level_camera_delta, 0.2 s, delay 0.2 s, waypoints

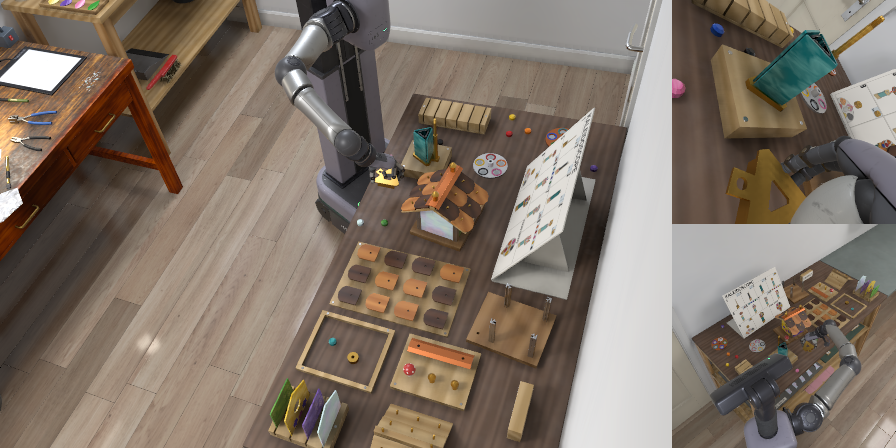R -56 1454 1348, -5 100 -2, 98 5 21, 59, tips 15 7 106, 18 79 107, 2 78 106, -8 34 56. Base. Camera 1527, -10 77 63, 99 13 0

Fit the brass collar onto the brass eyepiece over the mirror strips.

R508453507500552499486t500513500i500493501m500494501r500500499 B500501500
